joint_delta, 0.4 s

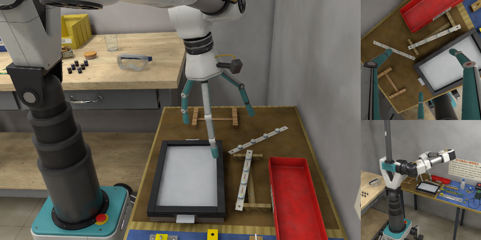R joints 108 43 -116 115 -98 65 46, 480 -113 802, 16 3 -99, -88 -45 -16, 175, tips 0 -95 200, 82 47 200, -82 48 200. Torso joints 283. Camera 483 -774 1234, -12 84 -52, 99 9 -7

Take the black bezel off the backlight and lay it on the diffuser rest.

R510565466533536490065500t500498500i502501500m499501500 T501
